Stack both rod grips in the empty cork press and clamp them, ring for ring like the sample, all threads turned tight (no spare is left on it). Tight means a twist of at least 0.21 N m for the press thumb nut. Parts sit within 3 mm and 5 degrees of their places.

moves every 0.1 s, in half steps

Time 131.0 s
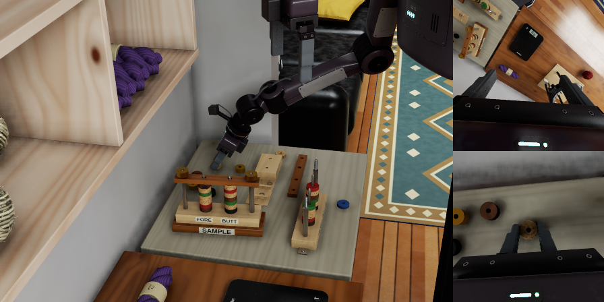C531 R482755661452587512525500597031e591670657 L522613505500600500530500405110e597541490

hold
R503494497
R505476493
R512456483503500499500
R526448459504500495500
R541450430505500493500e532500496
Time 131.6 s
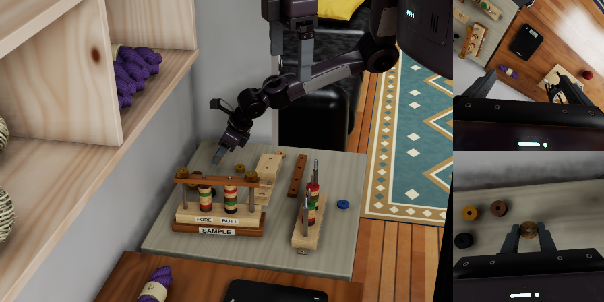C531 R484747657453587514525498597031e596670658 L522613505500600500530500405110e597541490

R547456416505500493500e529500497
R549460412504500495500e520498504
R549462412504500495500e507494514
R550464413505500493500e491492520
R550466415505500493500e476492525
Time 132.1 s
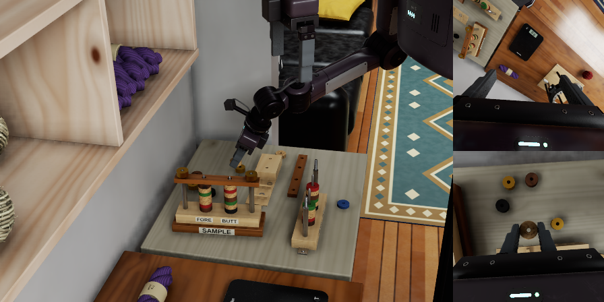C531 R498736633458589518525493597031e601668661 L522613505500600500530500405110e597541490

R551466415504500495500e460490527
R554466414e449488528
R557466413499500502500e439486526
R559468414496500505500e426482520
R560470415496500505500
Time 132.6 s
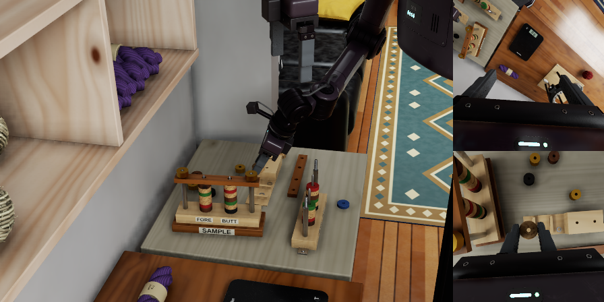C531 R511728612459589519525491596031e586664670 L522613505500600500530500405110e597541490

R560470415493500506500
R560472417493500506500
R559474419493500506500
R558472420495498507500
R549478436496498505500
